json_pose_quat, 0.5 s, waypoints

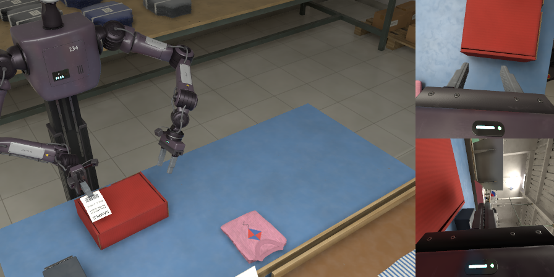R 472 -110 170, 99 1 -10, 10 -1 100, 0. L 500 199 181, 13 -46 -88, -99 -6 -12, 61. Base. Camera 1748 -429 1350, -67 45 -60, 56 83 -1
{"right": {"position": [0.472, -0.110, 0.170], "rotation": [0.470, 0.523, 0.526, 0.479], "gripper": 0.000}, "left": {"position": [0.500, 0.199, 0.181], "rotation": [0.124, 0.695, -0.674, 0.217], "gripper": 0.061}, "base": [0.000, 0.000, 0.000]}

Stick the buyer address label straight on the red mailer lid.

{"right": {"position": [0.446, -0.017, 0.149], "rotation": [0.446, 0.540, 0.549, 0.457], "gripper": 0.004}, "left": {"position": [0.500, 0.199, 0.180]}}
